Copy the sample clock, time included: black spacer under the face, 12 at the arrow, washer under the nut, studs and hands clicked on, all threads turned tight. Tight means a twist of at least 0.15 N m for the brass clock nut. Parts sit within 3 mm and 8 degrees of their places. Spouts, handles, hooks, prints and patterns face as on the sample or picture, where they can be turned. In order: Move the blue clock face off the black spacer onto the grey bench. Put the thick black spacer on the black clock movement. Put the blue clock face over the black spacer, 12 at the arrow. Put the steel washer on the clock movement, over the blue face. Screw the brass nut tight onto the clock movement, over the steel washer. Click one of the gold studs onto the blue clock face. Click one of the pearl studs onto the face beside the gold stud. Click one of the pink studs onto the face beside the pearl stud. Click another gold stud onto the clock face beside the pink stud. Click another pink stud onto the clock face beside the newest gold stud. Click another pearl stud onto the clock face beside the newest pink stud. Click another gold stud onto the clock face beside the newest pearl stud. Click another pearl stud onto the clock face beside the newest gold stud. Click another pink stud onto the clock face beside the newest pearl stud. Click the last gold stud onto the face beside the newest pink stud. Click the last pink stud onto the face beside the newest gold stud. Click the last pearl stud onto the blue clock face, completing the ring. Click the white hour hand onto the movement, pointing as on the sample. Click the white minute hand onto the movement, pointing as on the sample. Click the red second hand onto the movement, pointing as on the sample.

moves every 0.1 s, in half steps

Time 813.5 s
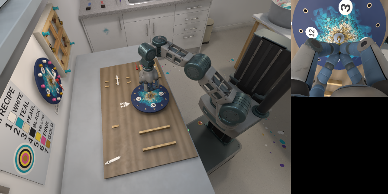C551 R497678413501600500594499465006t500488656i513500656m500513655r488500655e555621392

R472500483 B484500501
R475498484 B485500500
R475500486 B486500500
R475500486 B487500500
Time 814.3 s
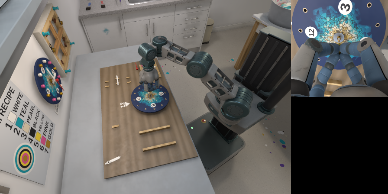C551 R498678413501600500594499465006t500488656i513500656m500513655r488500655e557622395

R488500493 B493500500
R490502493 B494500500
R492500494 B496500500
R493498498 B497500500
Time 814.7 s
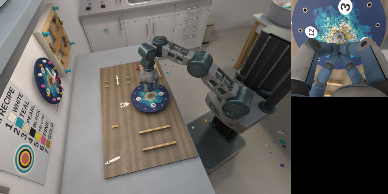C551 R498678413500600500594499466006t500488656i513500656m500513655r488500655e558622396

R496500499
hold
hold
R498522501
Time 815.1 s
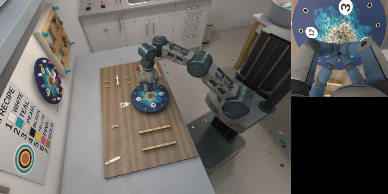C551 R497679413500600500594500466006t500488656i513500656m500513655r488500655e558622396

R498542501
R498550501
R499546498
R500536500
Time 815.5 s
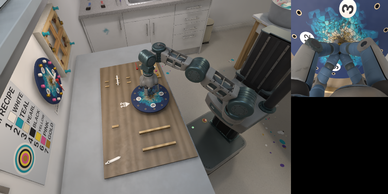C551 R497689413501600500594499465006t500488656i513500656m500513655r488500655e557631397

R500526500
R500514500
hold
hold
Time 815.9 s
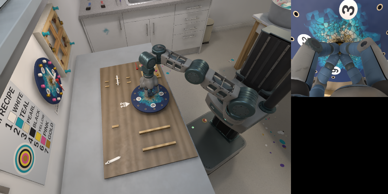C551 R497690413500600500594500465006t500488656i513500656m500513655r488500655e557634397

R500504500500524500500
R500504500500552500500
R500504500500582500500
R499504498499602498500
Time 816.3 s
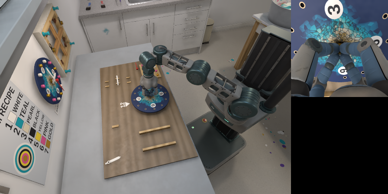C551 R497690413500600500571500430006t500488656i513500656m500513655r488500655e559634396

R499504498498614501500
R501504498500618500500
R501504498500618500500
R501504498500620500500
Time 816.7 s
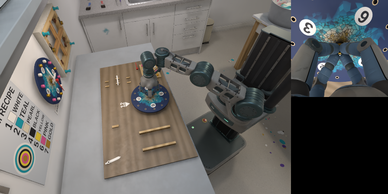C551 R497691413500600500495500400006t500488656i513500656m500513655r488500655e562634393

R501504498500620500500
R499504498500618500500
R499504498498618501500
R499504498498620501500e504476478
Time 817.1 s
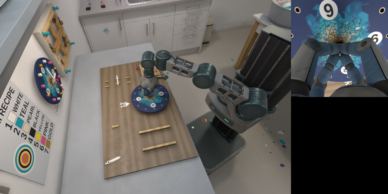C551 R497691413499600500421499438006t500488656i513500656m500513655r488500655e564634389

R499504496500620500500e499458473
R499504498500620500500e501450483
R499504498500618500500
R499504498500618500500
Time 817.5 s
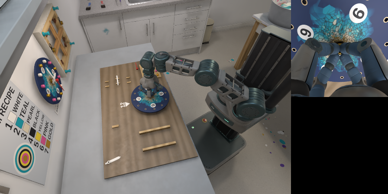C551 R497691413499600500400499509006t500488656i513500656m500513655r488500655e565626386

R499504498500620500500
R499504498500620500500e498506499
R498504501498618501500
R500506500500618500500
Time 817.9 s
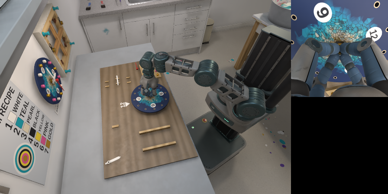C551 R497691413500600500450500587006t500488656i513500656m500513655r488500655e564626386

R500506500500620500500
R500506500500620500500
R500506500500616500500
R500506500500608500500e502508499
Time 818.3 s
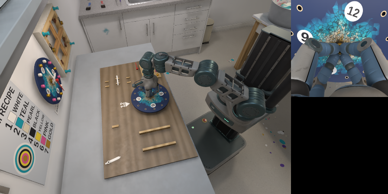C551 R497691413500600500531500595006t500488656i513500656m500513655r488500655e564626386

R500506500500586500500
R500504500500562500500
R500504500500534500500
hold
